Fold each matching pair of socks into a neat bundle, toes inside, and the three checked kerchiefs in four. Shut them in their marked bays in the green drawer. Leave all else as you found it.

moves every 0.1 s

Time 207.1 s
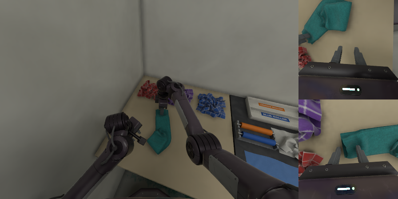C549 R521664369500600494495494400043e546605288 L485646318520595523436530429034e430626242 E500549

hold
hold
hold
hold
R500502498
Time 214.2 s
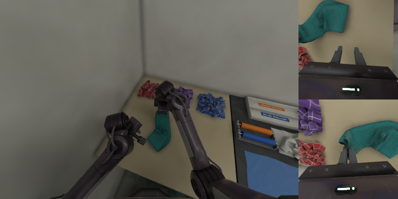C549 R520647355504598521487522403005e549621265 L485646319520595523436530429034e431626242 E500549

R496493475504503500500
R496495475503503500500
R496502475501504501500
R495508475499505502500
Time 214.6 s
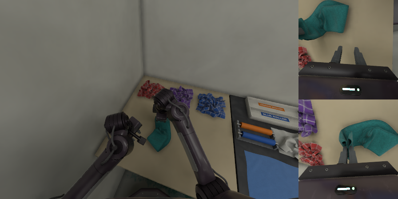C549 R518646345505597525482526405005e552625256 L485646319520595523436530429034e431626242 E500549

R494511475498506502500
R493511475497506502500
R494511479498505502500
R495513483498504501500
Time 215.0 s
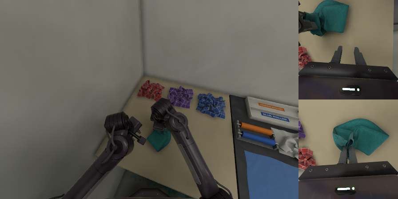C549 R515651335504597522473522406005e554627249 L485646319520595523436530429034e431626242 E500549

R495514485497503501500e507501493
R495513486497503501500
R496513485498504501500
R496512485499504501500e508501493
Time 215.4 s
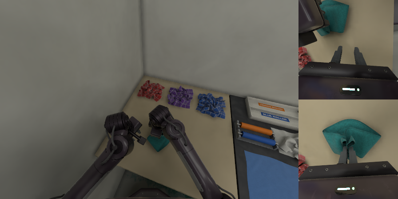C549 R513657329504598518468518407005e557627245 L485646319520595523436530429034e431626242 E500549

R497507491499502501500e506501497
Re501500500
hold
R500499499
